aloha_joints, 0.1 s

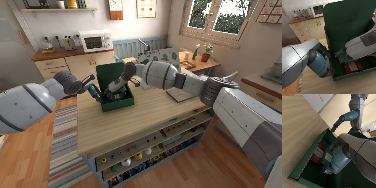R joints 97 35 -76 80 95 -55 -61, 854 -67 49, 32 1 -95, -1 100 1, 70, tips 22 12 153, 30 102 155, 6 102 155. L joints 92 39 -70 99 50 -64 74, 827 49 89, 0 -38 -92, -99 -10 4, 47, tips 23 -25 153, 31 -92 154, 6 -93 154. Torso joints 461. Base. Head -19 38. Camera 205 -28 552, 75 -26 -61, -33 -95 0
[1.614, 0.675, -1.227, 1.719, 0.870, -1.121, 1.285, 0.40, 0.023, -0.025, 0.153, 0.031, -0.092, 0.154, 0.006, -0.093, 0.154, 1.697, 0.617, -1.322, 1.398, 1.663, -0.952, -1.057, 0.59, 0.022, 0.012, 0.153, 0.030, 0.102, 0.155, 0.006, 0.102, 0.155, 0.461, 0.000, 0.000, 0.000, -0.332, 0.661]

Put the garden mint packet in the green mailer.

[1.604, 0.670, -1.237, 1.712, 0.855, -1.118, 1.291, 0.41, 0.021, -0.023, 0.153, 0.030, -0.093, 0.154, 0.006, -0.092, 0.154, 1.697, 0.613, -1.321, 1.390, 1.665, -0.954, -1.062, 0.60, 0.022, 0.011, 0.153, 0.030, 0.103, 0.155, 0.006, 0.103, 0.155, 0.460, 0.000, 0.000, 0.000, -0.330, 0.661]
